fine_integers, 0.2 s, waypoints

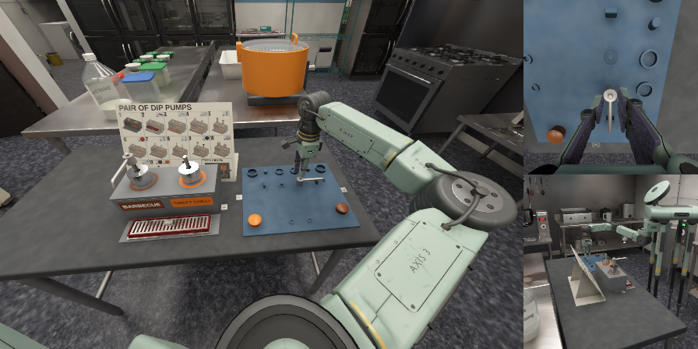R 753 37 878, 0 0 -100, 92 39 0, 23. Base. Camera 235 25 1336, 69 22 -69, 30 -95 0
75270,3714,87761,17275,26204,19,2318,0,0,0

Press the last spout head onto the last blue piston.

75293,3772,87749,17252,26203,35,2319,0,-1,0
